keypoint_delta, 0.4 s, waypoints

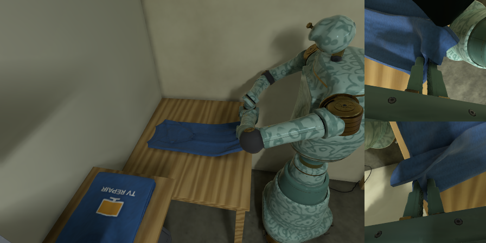R 287 942 1050, 3 98 21, -97 -3 26, 9. L 238 942 872, 0 100 10, 97 2 -26, 8. Base. Camera 1042, -8 64 76, 99 12 0

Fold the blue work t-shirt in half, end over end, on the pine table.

R515457495501499501510501499 L518458496498499499507500497 B500500500
